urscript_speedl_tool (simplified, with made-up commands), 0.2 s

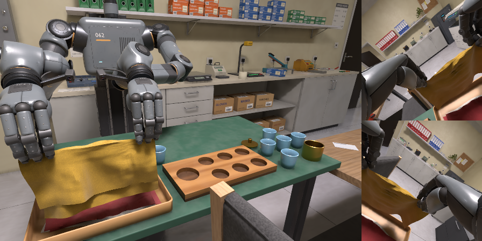R -240 179 336, 21 94 -28, 44 -34 -83, 0, tips 17 41 122, 24 56 123, 6 57 124, -13 53 121. L -80 180 409, 8 94 -34, -34 35 87, 0, tips 16 -40 125, 24 -53 126, 6 -53 125, -13 -48 121. Base. Camera 381, 0 34 94, 100 -1 0

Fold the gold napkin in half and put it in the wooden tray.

right: speedl(in_tool([-0.003, 0.009, 0.021, 0.00, 0.00, 0.00]), a=5)
right: rq_move(255)
right: set_thumb([0.000, 0.000, 0.000])
right: set_index([0.000, 0.000, 0.000])
right: set_middle([0.000, 0.000, 0.000])
right: set_ring([0.000, 0.000, 0.000])
left: speedl(in_tool([-0.001, -0.007, 0.021, 0.00, 0.00, 0.00]), a=5)
left: rq_move(254)
left: set_thumb([0.000, 0.000, 0.000])
left: set_index([0.000, 0.000, 0.000])
left: set_middle([0.000, 0.000, 0.000])
left: set_ring([0.000, 0.000, 0.000])
set_base([0.000, 0.000, 0.00])
